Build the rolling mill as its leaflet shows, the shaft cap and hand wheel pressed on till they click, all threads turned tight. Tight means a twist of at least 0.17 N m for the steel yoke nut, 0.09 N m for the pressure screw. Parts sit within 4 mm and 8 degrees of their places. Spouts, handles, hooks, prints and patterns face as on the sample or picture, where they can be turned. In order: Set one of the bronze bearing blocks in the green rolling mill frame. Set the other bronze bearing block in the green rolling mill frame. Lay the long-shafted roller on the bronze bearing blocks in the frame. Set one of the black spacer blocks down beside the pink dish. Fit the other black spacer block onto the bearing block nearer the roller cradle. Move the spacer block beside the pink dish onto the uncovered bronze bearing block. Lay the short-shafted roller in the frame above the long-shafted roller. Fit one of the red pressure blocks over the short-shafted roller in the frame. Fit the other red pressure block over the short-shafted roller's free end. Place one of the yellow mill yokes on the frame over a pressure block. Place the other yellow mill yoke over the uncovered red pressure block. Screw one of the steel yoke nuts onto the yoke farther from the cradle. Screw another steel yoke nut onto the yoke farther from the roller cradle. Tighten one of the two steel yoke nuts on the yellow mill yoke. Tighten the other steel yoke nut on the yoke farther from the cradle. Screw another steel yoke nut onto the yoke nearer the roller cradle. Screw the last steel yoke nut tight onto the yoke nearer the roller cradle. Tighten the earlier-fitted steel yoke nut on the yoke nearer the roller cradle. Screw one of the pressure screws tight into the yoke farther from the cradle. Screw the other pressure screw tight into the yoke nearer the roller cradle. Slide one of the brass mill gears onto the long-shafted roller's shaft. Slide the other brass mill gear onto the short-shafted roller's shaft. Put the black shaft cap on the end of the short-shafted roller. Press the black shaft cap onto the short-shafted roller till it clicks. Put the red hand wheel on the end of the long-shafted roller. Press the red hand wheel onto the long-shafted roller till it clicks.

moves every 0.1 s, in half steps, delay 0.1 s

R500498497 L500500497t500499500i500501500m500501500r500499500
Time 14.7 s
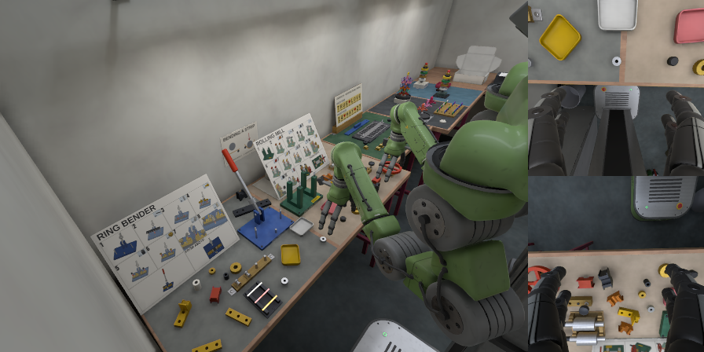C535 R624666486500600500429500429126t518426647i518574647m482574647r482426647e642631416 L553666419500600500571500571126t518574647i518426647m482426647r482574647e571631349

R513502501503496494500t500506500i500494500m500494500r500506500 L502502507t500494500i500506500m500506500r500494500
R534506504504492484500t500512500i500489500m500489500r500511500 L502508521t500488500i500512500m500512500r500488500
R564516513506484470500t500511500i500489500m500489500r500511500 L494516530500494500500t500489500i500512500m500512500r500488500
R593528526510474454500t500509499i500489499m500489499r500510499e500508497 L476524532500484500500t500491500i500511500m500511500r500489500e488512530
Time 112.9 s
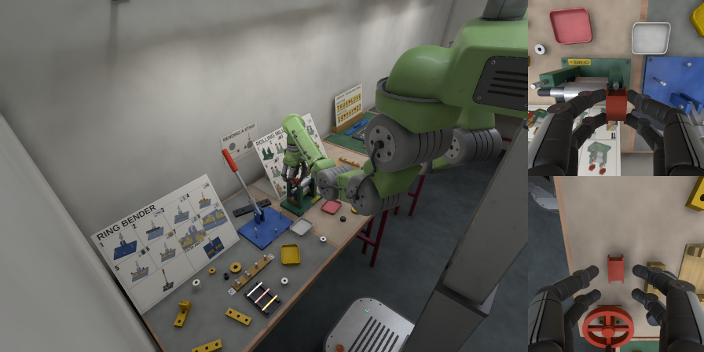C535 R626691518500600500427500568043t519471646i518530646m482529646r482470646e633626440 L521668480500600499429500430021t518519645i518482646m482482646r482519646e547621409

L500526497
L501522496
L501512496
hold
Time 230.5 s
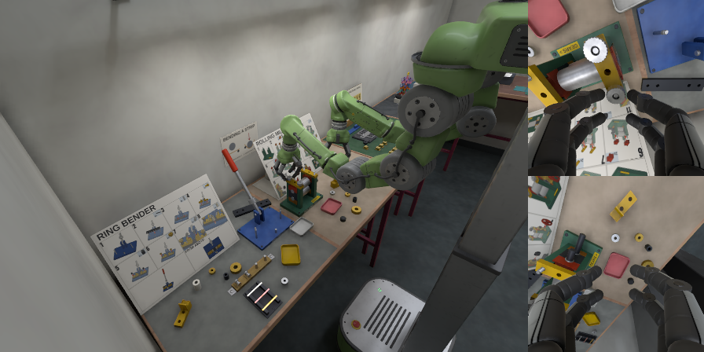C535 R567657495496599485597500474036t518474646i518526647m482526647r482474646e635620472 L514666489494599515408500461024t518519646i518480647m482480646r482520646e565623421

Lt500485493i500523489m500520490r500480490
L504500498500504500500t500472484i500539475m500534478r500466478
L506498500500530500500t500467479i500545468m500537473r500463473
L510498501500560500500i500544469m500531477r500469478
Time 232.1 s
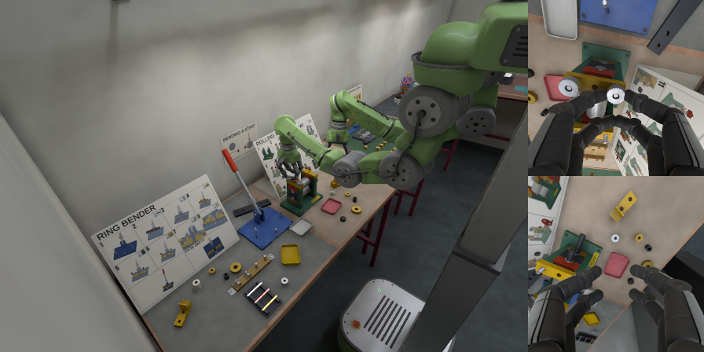C535 R567657495496599485597500474036t518474646i518526647m482526647r482474646e635620472 L518667489510599512422500562016t519515645i518483646m482495641r482505641e562618423

L505496494501534501500
L503498497499514501500
hold
hold
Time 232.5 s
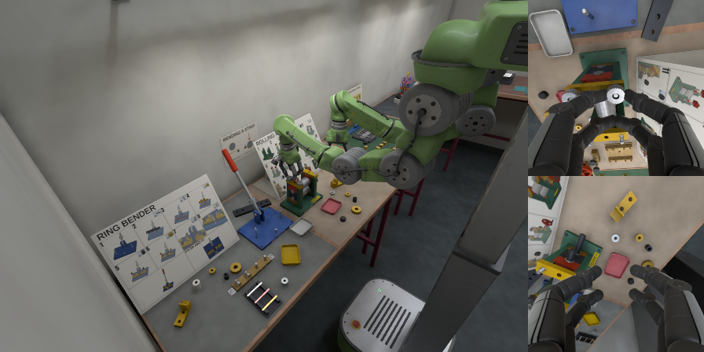C535 R567657495496599485597500474036t518474646i518526647m482526647r482474646e635620472 L519667488512599510440500580017t519515645i518483646m482495641r482505641e561616423

Lt499474487i500538479m500526484r500474484
Lt500491497i500514495m500510496r500490496
Lt500501500i500500501m500501500r500500501
Lt500501500i500499500m500499500r500501500
Lt500501499i500499499m500499499r500501499
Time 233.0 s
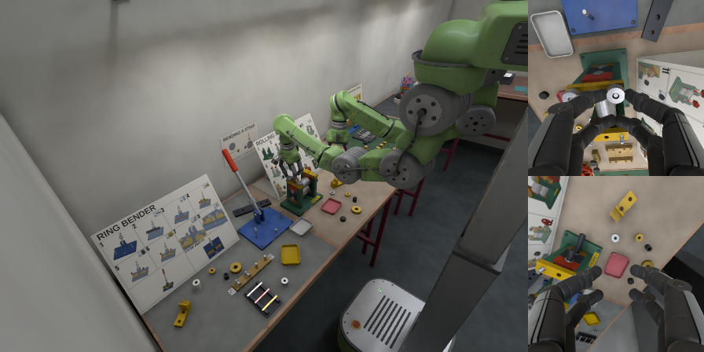C535 R567657495496599485597500474036t518474646i518526647m482526647r482474646e635620472 L519666488512599509440500580020t519517646i518481647m482494643r482506643e561615424

Lt500501500i500499499m500499499r500501499
Lt500505500i500496500m500493501r500507501
Lt499507501i500494500m500488503r500512503
Lt499505501i500496500m500487504r500513504
Lm500490503r500510503
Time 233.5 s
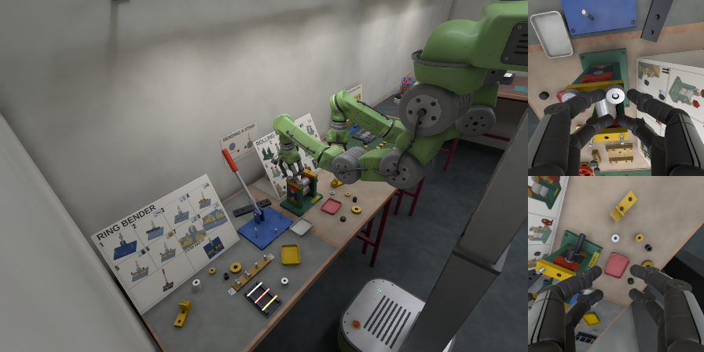C535 R567657495496599485597500474036t518474646i518526647m482526647r482474646e635620472 L519667488512599509440500580029t519522646i518477646m482487643r482513643e561615424

L501494499m500493502r500507502
L501480499
L503466497500498500500
L508472491500490500500
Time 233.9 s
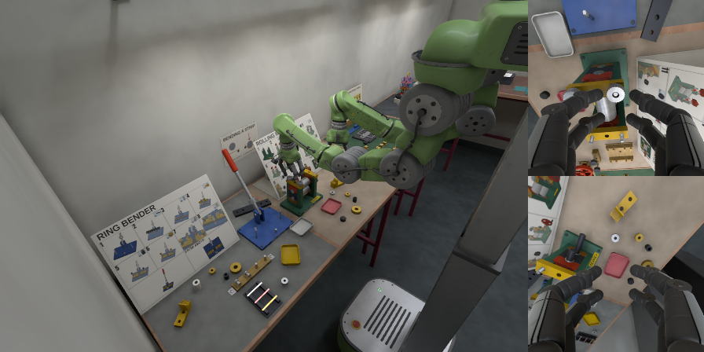C535 R567657495496599485597500474036t518474646i518526647m482526647r482474646e635620472 L519665488512599509440500580033t518525647i518475646m482477646r482523646e561615424

L514486485500480500500m500499500r500501500
L522496479500468500500
L527498474500458500500
L530500471500452500500
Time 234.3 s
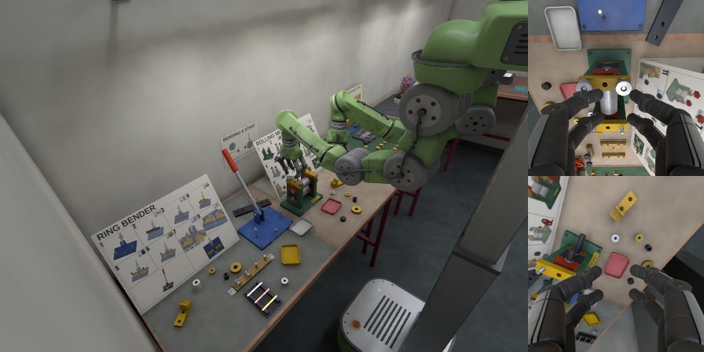C535 R567657495496599485597500474036t518474646i518526647m482526647r482474646e635620472 L522661485511599511429500571033t518525647i518475646m482476647r482524647e564616421

L527498471500454500500
L522498477501462499500
L516500482501472499500
L508512491499486499500
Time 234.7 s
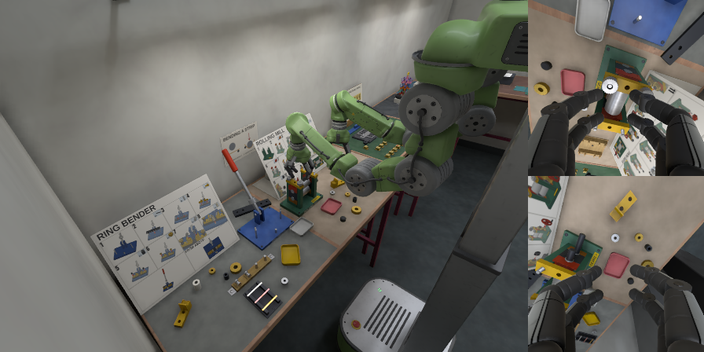C535 R567657495496599485597500474036t518474646i518526647m482526647r482474646e635620472 L527661480506599515410499544034t518525647i518475646m482476647r482524647e570621414

L503522497
L501522499500500500500
L501516499
L501510499
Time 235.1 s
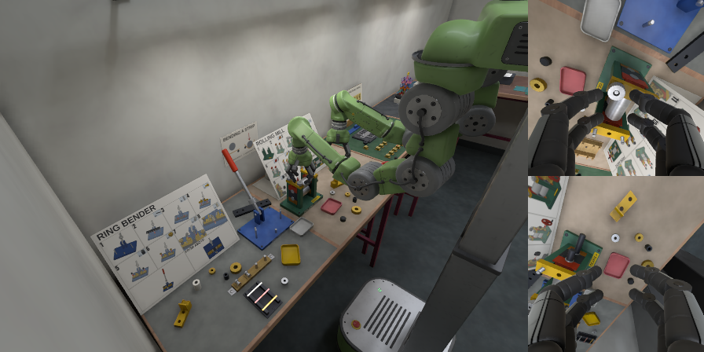C535 R567657495496599485597500474036t518474646i518526647m482526647r482474646e635620472 L528665479506599515408500538034t518525647i518475646m482476647r482524647e572623412

hold
L503500500
hold
L501500499
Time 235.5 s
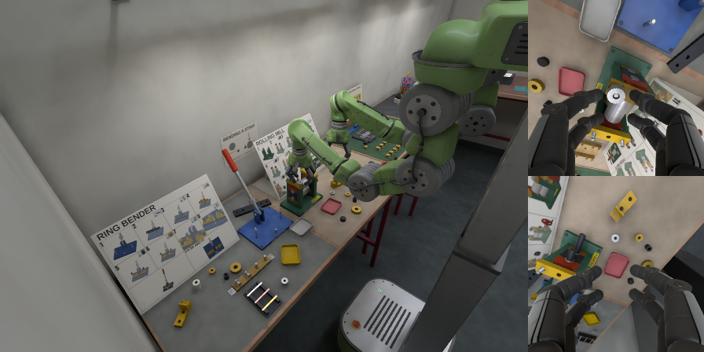C535 R567657495496599485597500474036t518474646i518526647m482526647r482474646e635620472 L528666479506599515408500538034t518525647i518475646m482476647r482524647e572624412

hold
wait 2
Lt500494500i500505500m500506500r500495500
Lt500489500i500511500m500511500r500489500
Lt500488500i500511500m500512500r500488500
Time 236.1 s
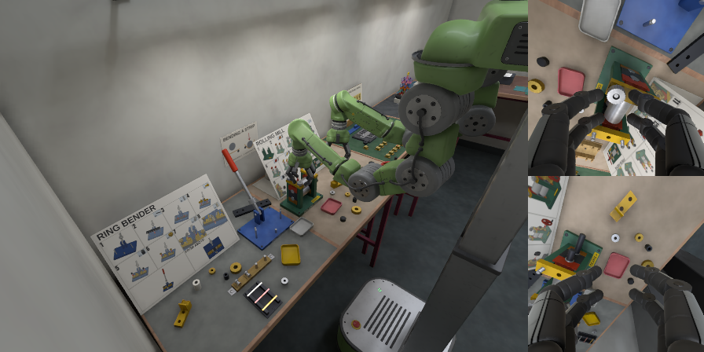C535 R567657495496599485597500474036t518474646i518526647m482526647r482474646e635620472 L528666479506599515408500538028t518521647i518477646m482478647r482522647e572624412

Lt500497499i500505499m500505499r500495499
Lt500485493i500522490m500520490r500480490
L503500500500504500500t500473484i500538477m500534478r500467478
L504500498500524500500t500468480i500543470m500536473r500464473
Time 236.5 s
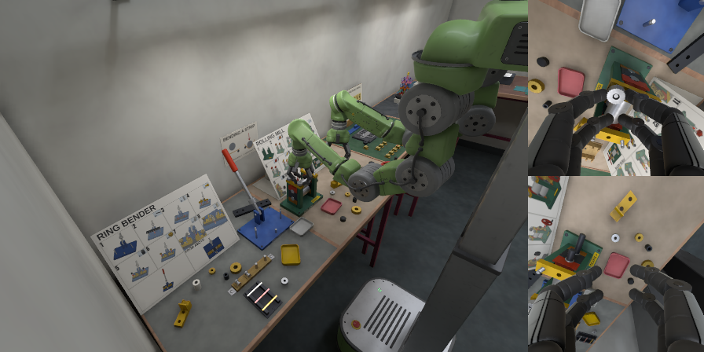C535 R567657495496599485597500474036t518474646i518526647m482526647r482474646e635620472 L528667479506599515408500538018t519517646i518483646m482494642r482506642e572624412

L507498496500546500500t500468480i500544470m500531477r500469477
L508496494500556500500t500466480i500546468m500533476r500467477
L508496494500552500500i500547468
L505498494500534500500
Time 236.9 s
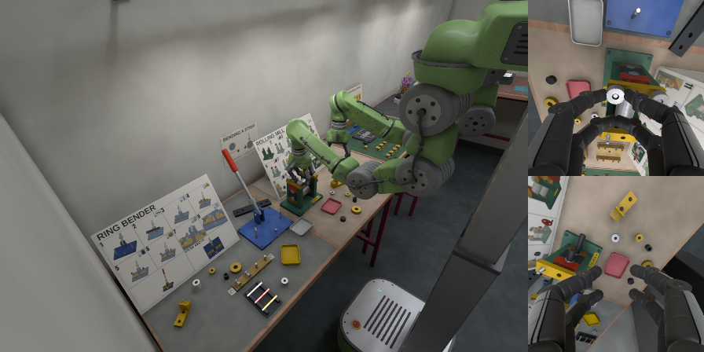C535 R567657495496599485597500474036t518474646i518526647m482526647r482474646e635620472 L529667478511599512424500565017t520515645i518483646m482496641r482505641e571622413

Lt498467480r500467476
hold
hold
L508496500500524500500
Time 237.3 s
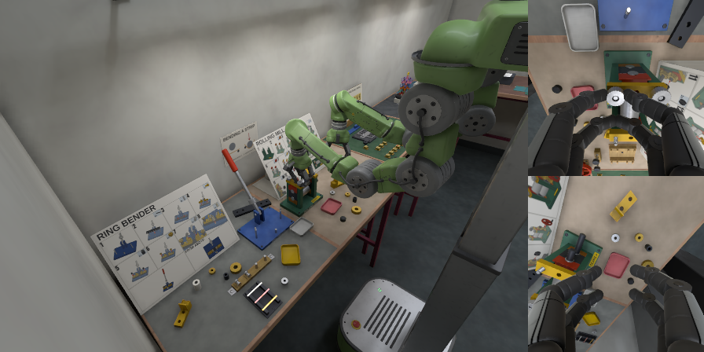C535 R567657495496599485597500474036t518474646i518526647m482526647r482474646e635620472 L529667477512599511431500573016t519515645i518483646m482495641r482505641e570621413

L510496498500546500500
L511498497500554500500
L513498498500552500500
L517496502500534497500
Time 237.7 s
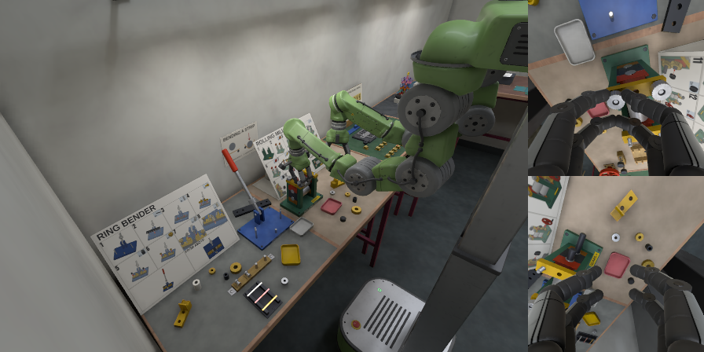C535 R566657495496599485597500474036t518474646i518526647m482526647r482474646e635620472 L528667476513599507456500590010t519513644i518486645m482495641r482505641e570619414

Li500542470
Lt498480488i500533476m500533477r500467477
Lt498483491i500531479m500530480r500470480
L524492512501502499500t499515506i500489504m500487505r500513505
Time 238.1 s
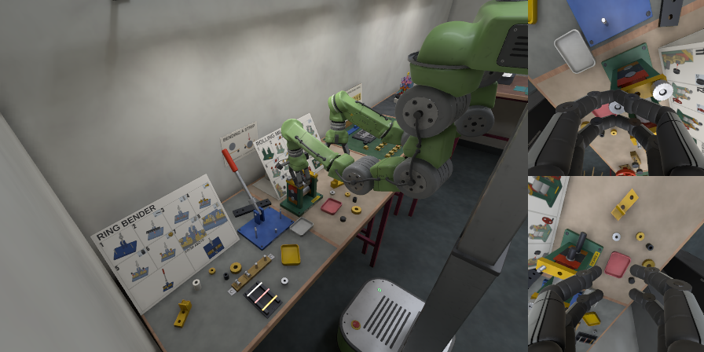C535 R566657495497599485597499474036t518474646i518526647m482526647r482474646e635620472 L527667474514599505465501594000t520499639i518494643m482495642r482505642e569618414

Lt498524508i500484504m500482505r500518505
Lt498525507i500481503
Lt497528508
Lt496531508i500495500
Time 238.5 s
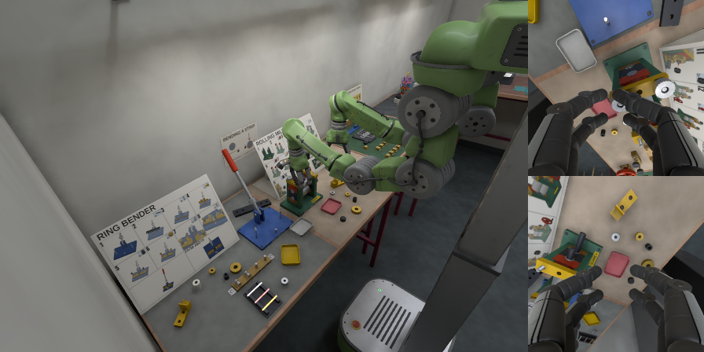C535 R566657494496599485597500474036t518474646i518526647m482526647r482474646e635620472 L528667474514599505465501594009t521503640i518478647m482480646r482520646e569618414

Lt495533508i500501500r500502500
Lt495537508i500502500
Lt495540508
Lt495543508
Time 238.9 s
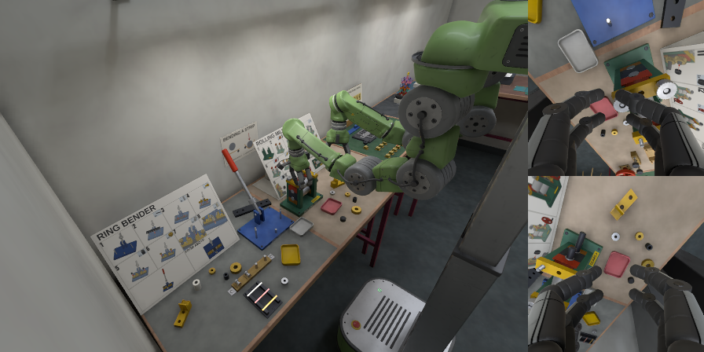C535 R566657494496599485597500474036t518474646i518526647m482526647r482474646e635620472 L528666474514599505465500594025t520518644i518477647m482478647r482523647e569618414

Lt499504501
Lt502484499
Lt502480499
Lt501487499
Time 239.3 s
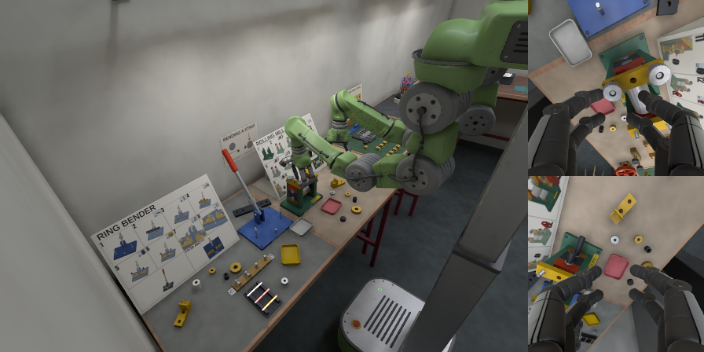C535 R568657496496599484597500474036t518474646i518526647m482526647r482474646e635620472 L531667477515599505466501594040t518532648i518477647m482478647r482523647e570618415

hold
L501500501500494500500t500497499
L502500507500466500500
L499498510500434503500
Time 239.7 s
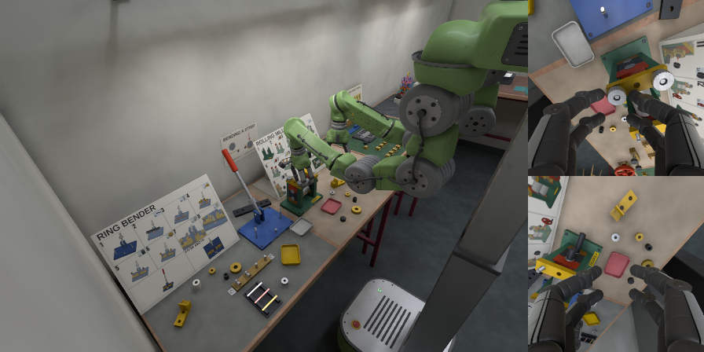C535 R567657495496599485597500474036t518474646i518526647m482526647r482474646e635620472 L530667476515599506462500592030t518523647i518477647m482478647r482523647e569618414

L495498509500410503500
L493498507500402500500
L492498503501406499500
L492498503500418500500
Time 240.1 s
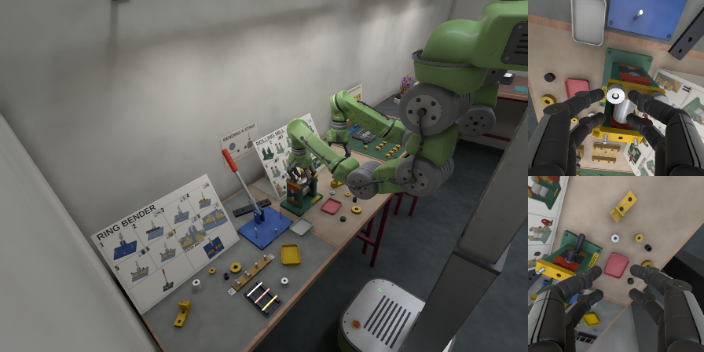C535 R567657495496599485597500474036t518474646i518526647m482526647r482474646e635620472 L528666479508599513414500551030t518523646i518477647m482478647r482523647e571623413

L496500502500448500500
hold
hold
hold
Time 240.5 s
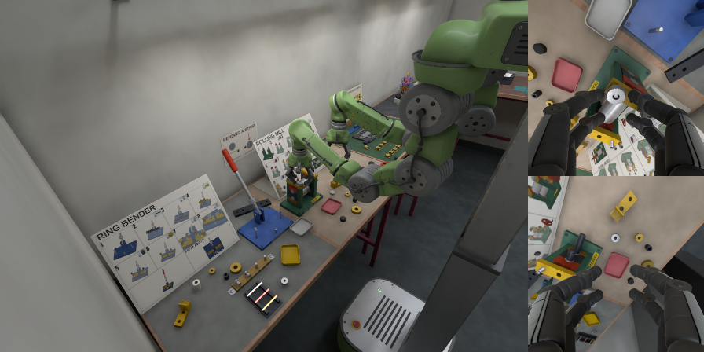C535 R567657495496599485597500474036t518474646i518526647m482526647r482474646e635620472 L527667479503599515402500522030t518523646i518477647m482478647r482523647e572625412

Lt500498500i500503500m500503500r500497500
L501498499t500492500i500509500m500509500r500492500
Lt500496500i500503500m500503500r500497500
Lt500491497i500515495m500515495r500486495
L501498499t500479490i500532483m500530484r500470484
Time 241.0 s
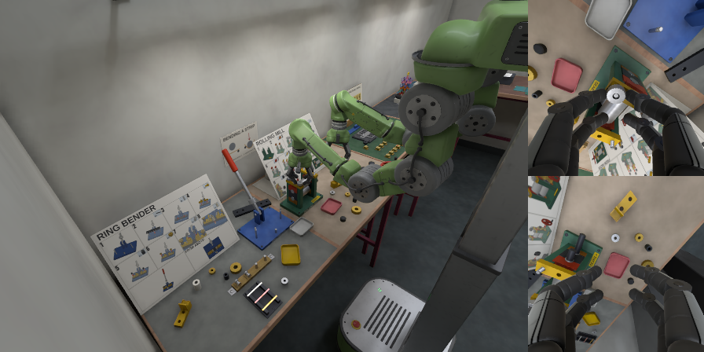C535 R567657495496599485597500474036t518474646i518526647m482526647r482474646e635620472 L527667479504599515403500522022t518518647i518481647m482483647r482518647e572625412

L501498499500504500500t500468481i500546469m500542470r500458471
L504496498500522500500t500467480i500546468m500533475r500467476
L507496496501544501500t501466480i500547467m500533476r500467477
L507496493501556501500t501467481
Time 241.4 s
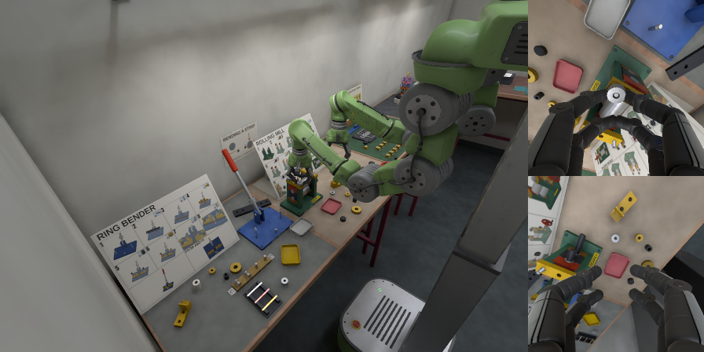C535 R567657495496599485597500474036t518474646i518526647m482526647r482474646e635620472 L527667480505599515404500529016t518516645i518484646m482496641r482505640e572625412

L505496491500554500500
L501498490499534501500
L495498487
L491498486499502501500
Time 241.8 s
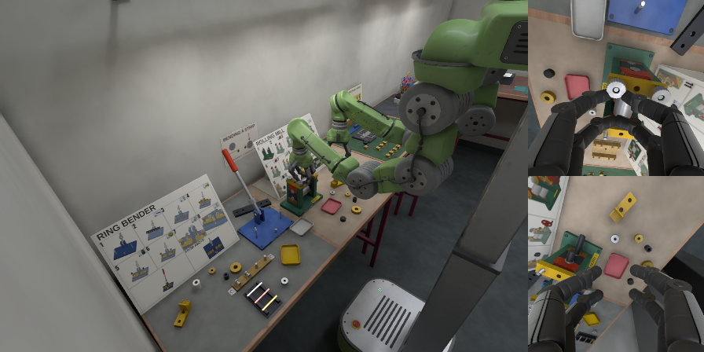C535 R567657496496599485597500474036t518474646i518526647m482526647r482474646e635620472 L530667480510599513419500559010t518513644i518487645m482496641r482505641e571623413

Lt501480488i500533476m500534476r500466477
Lt501483491i500531479m500532479r500469480
Lt501515506i500487505m500487505r500513505
Lt501520506i500481505m500482505r500518505
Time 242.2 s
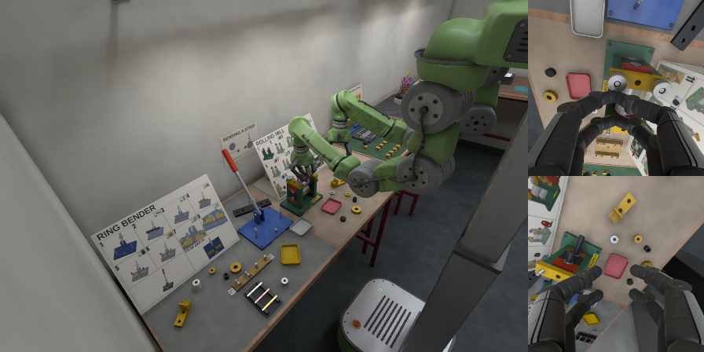C535 R568657496496599484597500474036t518474646i518526647m482526647r482474646e635620472 L531665481511598514420500560000t518503641i518495642m482495642r482505642e571622413

Li500478504m500482504
Lt500510502i500480503
hold
Lt500501500i500500499r500502500
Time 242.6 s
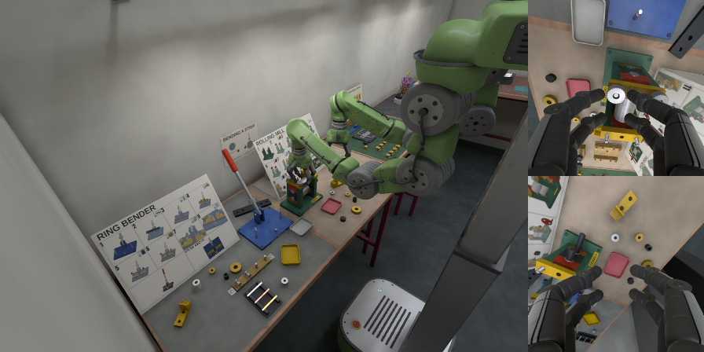C535 R567657495496599485597500474036t518474646i518526647m482526647r482474646e634620472 L528666478510599513420500559031t519522647i518475647m482479647r482521647e571623412

L506498503i500505500
L503498497
L497498489500494500500
L492498488500466500500i500502500
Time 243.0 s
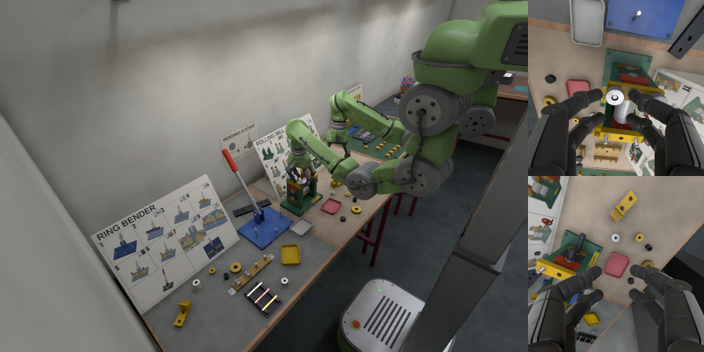C535 R567657495496599485597500474036t518474646i518526647m482526647r482474646e635620472 L528667478510599513420500560032t518523647i518475647m482477647r482523647e571622412

L491498489500436500500
L493500493500414500500
L497500497500402500500
L500498500500398500500
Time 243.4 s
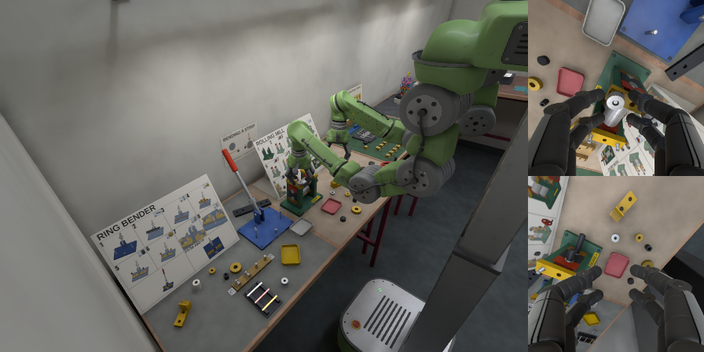C535 R567657495496599485597500474036t518474646i518526647m482526647r482474646e635620472 L526667476504599516403500523030t518523647i518477647m482477647r482523647e572625410

L500498500499396501500
L499498499500396500500
L499498499500398500500
L498498496500398500500
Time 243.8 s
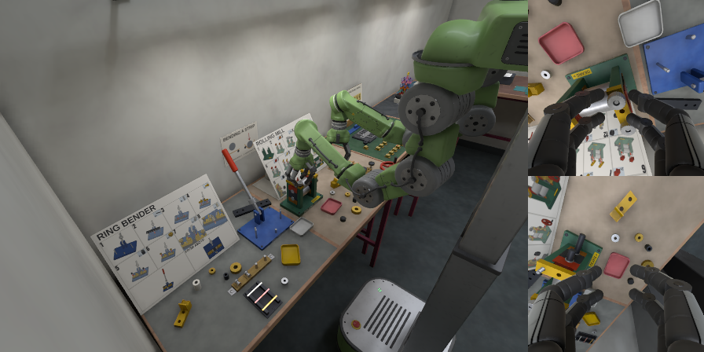C535 R567657495496599485597500474036t518474646i518526647m482526647r482474646e635620472 L525666476492599514414500450030t518523647i518477647m482477647r482523647e575628409

L498500496500396500500
L498500496500396500500
L501498496500398500500
L503498494500398500500
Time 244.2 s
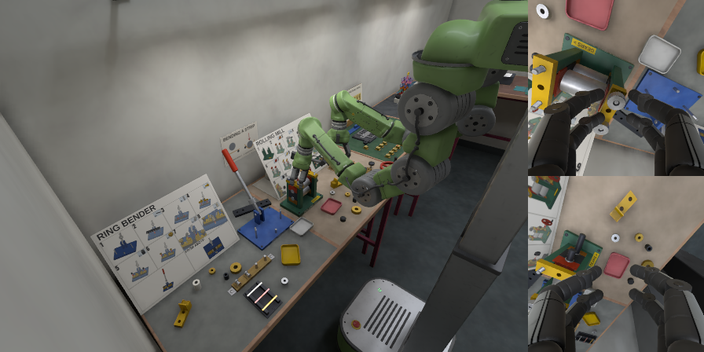C535 R567657495496599485597500474036t518474646i518526647m482526647r482474646e635620472 L524667475485599504472500404030t518523647i518477647m482477647r482523647e575629412

L503498494501398501500
L501500493500406500500
L497498492500420500500
L493498490500450500500
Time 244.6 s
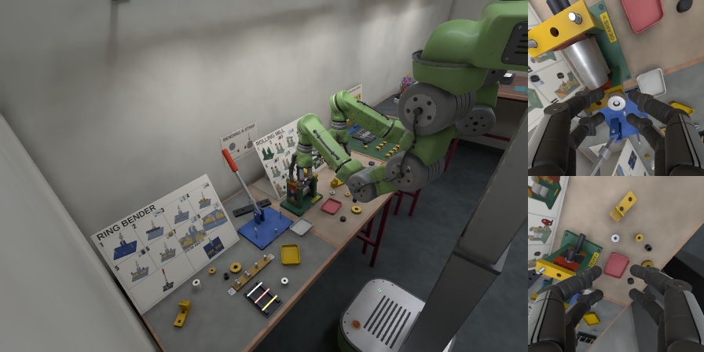C535 R567657495496599485597500474036t518474646i518526647m482526647r482474646e635620472 L524667474486599493543500410030t518523647i518477647m482477647r482523647e573628416

L491498489
L494498492
hold
hold
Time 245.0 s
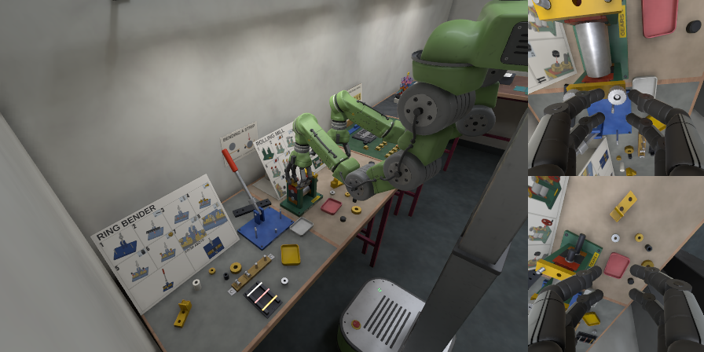C535 R567657495496599485597500474036t518474646i518526647m482526647r482474646e635620472 L523666472488599490562500422030t518523647i518477647m482477647r482523647e572628417

hold
Lt500494500i500506500m500507500r500494500
L500500500t500489500i500511500m500512500r500489500
Lt500491497i500513496m500514496r500487496
Lt500480490i500528485m500528485r500473486
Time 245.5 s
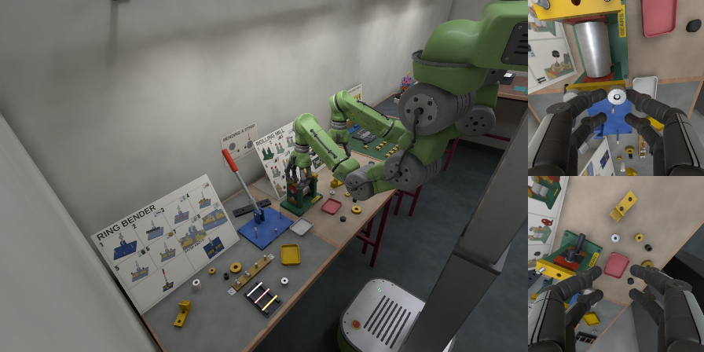C535 R567657495496599485597500474036t518474646i518526647m482526647r482474646e635620472 L523667472487599490562500421022t518519647i518482647m482482647r482518647e572628417

Lt500468481i500541472m500537473r500462474
L500498500500504500500t500467480i500544469m500532475r500467476
L499496501500522500500t500465479i500545468m500532476r500467476
L497496503501540501500m500532477
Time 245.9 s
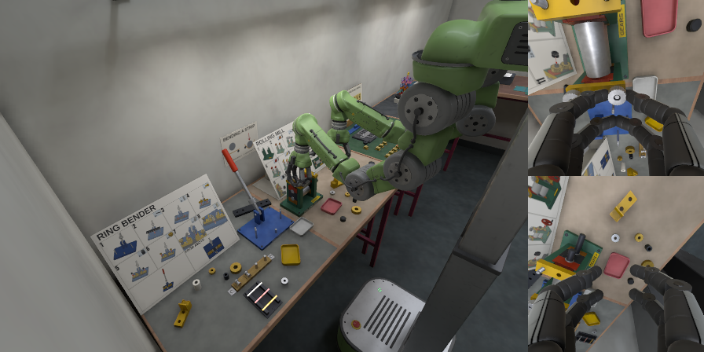C535 R567657495496599485597500474036t518474646i518526647m482526647r482474646e635620472 L523667472488599490561500420017t518517646i518484645m482496641r482505641e572628417

L499496501501532501500t500466480r500468477
hold
L501496501
hold
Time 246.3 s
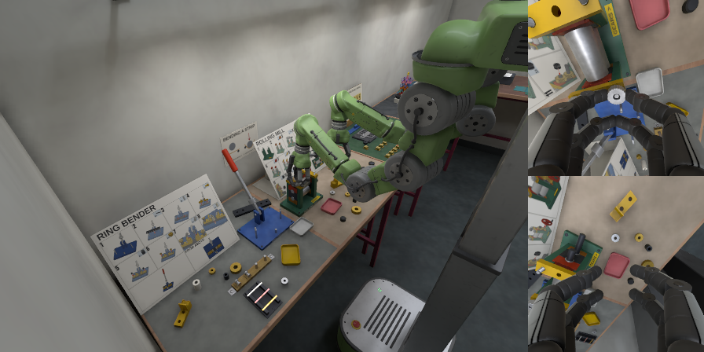C535 R567657495496599485597500474036t518474646i518526647m482526647r482474646e635620472 L522667473485599493544500410016t519517645i518484645m482496641r482505641e572628416

L501496501500504500500
L500496503500522500500
L499496504500538500500
L500496503500530500500
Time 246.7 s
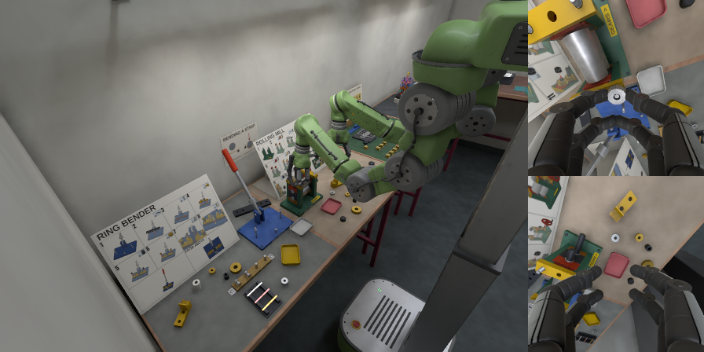C535 R567657495496599485597500474036t518474646i518526647m482526647r482474646e635620472 L522667473485599494535500406017t519517645i518484645m482496641r482505641e572628416

hold
hold
Lt499474487i500537479m500526484r500474484
Lt499491497i500514495m500510496r500490496
Lt500501500i500500501m500499500r500500501
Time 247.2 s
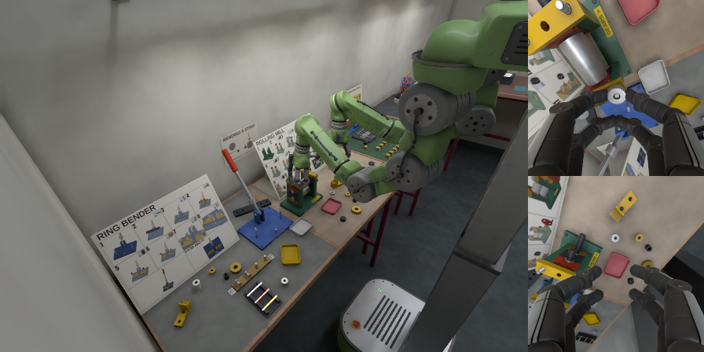C535 R567657495496599485597500474036t518474646i518526647m482526647r482474646e635620472 L522667474484599495527500404017t520517645i518484646m482495641r482505641e573629416

Lt500501500i500499500r500501500
Lt500501499i500499499m500499499r500501499
Lt500501499i500498499m500499499r500502499
Lt499505500i500494500m500493501r500508501
Lt499508500i500492500m500486503r500513503
